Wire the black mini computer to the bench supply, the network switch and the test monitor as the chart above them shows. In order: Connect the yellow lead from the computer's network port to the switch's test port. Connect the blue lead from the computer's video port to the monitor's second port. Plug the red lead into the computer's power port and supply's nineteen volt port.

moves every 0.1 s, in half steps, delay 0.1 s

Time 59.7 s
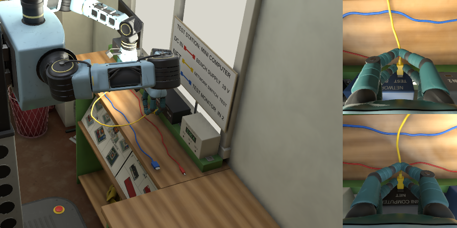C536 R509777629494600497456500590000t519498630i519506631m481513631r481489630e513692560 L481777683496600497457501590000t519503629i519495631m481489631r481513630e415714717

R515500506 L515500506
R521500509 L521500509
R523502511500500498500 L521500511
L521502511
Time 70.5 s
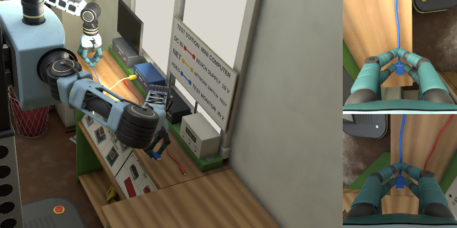C536 R511777576500600502583499555000t519497631i519506632m481514631r481486631e497699504 L443780713501600499405500468000t518502631i519493631m481485631r481514630e370704720

R456444542500452502500 L494460497500548502500
R446462555500452502500 L496460497500548502500
R439476560500452502500e542480562 L501462496500548500500
R439486564500452502500e545480569 L507464493498548500500
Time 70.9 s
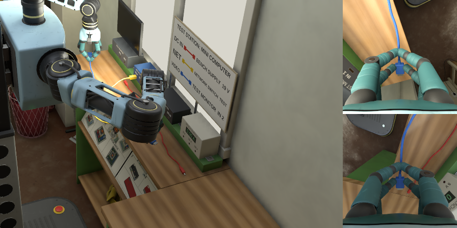C536 R504768584499600501566500575000t519497631i519506632m481514631r481486631e499696507 L442774713500600499400500495000t518502631i519493631m481485631r481514630e368702719

R441490567500452502500e546478581 L512472487498548502500
R444494569502452502500 L520478485500548502500
R448496570502452502500 L524486483500548500500
R450498572502452502500 L526492483500548500500
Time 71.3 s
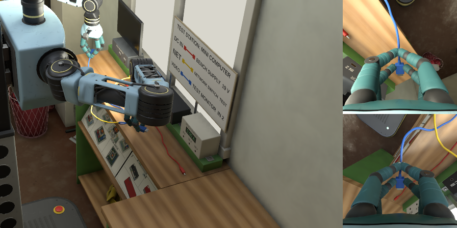C536 R494766595498600500542501591000t519497631i519506632m481514631r481486631e507693520 L445769711499600499403499523000t519502631i519493631m481485631r481514630e370702720

R456498575502452502500 L526496483500548500500
R463500578502452502500 L528498484500548500500
R475502579502452502500 L528500486500548500500e535506509
R489504581502452502500 L528500486500548500500
